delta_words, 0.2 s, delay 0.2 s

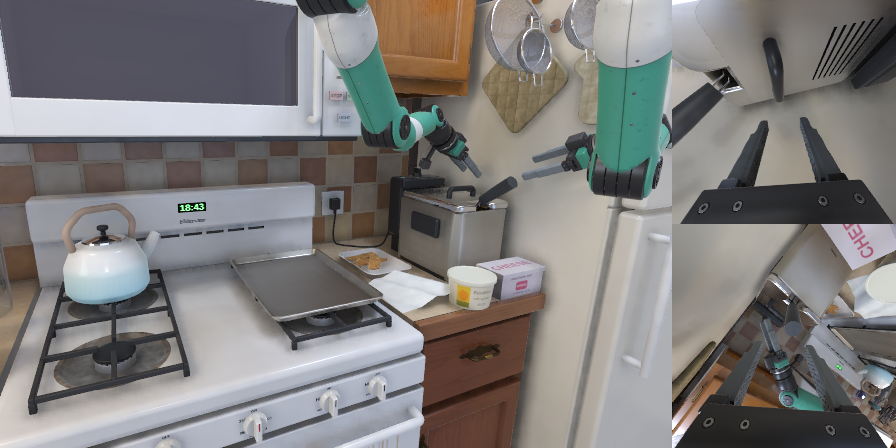R 477 112 1016, -54 37 75, -56 50 -65, 62. L 387 148 1209, 65 57 50, -49 -18 85, 46. Base. Camera 446, 1 25 97, 100 -2 0

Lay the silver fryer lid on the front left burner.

R right 0 L left 3 down 14 cw 1 tipright 1 B500500500
